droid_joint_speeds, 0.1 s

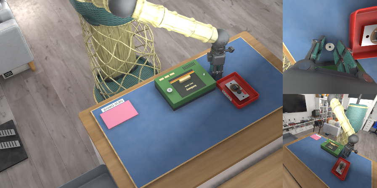R joints 112 -1 50 84 -58 -56 4, 750 181 33, 0 0 -100, 89 -45 0, 38. Torso joints 678. Camera 1656 -651 1429, -56 25 -79, 51 85 -9

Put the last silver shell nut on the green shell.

[0.00, 0.00, 0.00, -0.01, 0.00, 0.00, -0.01, 0.86, 0.000]
